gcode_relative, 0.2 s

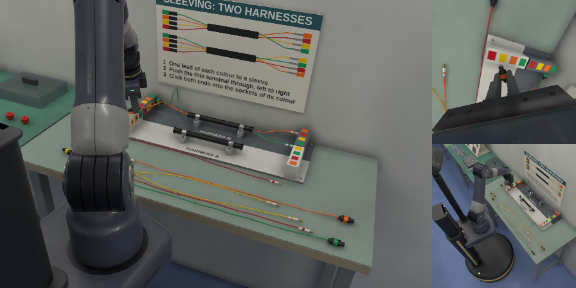R 499 244 91, 21 3 -98, 76 63 18, 14. Base. Camera -381 -430 691, 76 34 -55, 44 -89 6

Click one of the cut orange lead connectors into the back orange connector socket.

G91 G1 X43.6 Y-9.5 Z-5.0 A5.2 B-5.8 C-12.3 S0.4
